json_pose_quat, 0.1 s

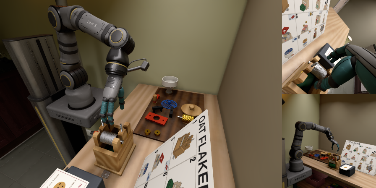R 419 -197 198, 1 0 -100, 1 -100 0, 61, tips 13 2 105, 18 76 106, 3 76 106. Base. Camera 606 -464 453, -31 80 -51, 94 35 -2
{"arm": {"position": [0.419, -0.197, 0.198], "rotation": [0.001, 1.000, 0.005, 0.006], "gripper": 0.061, "thumb": [0.013, 0.002, 0.105], "index": [0.018, 0.076, 0.106], "middle": [0.003, 0.076, 0.106]}, "base": [0.000, 0.000, 0.000]}

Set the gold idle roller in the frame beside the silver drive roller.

{"arm": {"position": [0.452, -0.134, 0.213], "rotation": [-0.001, 1.000, 0.005, 0.030], "gripper": 0.062}}
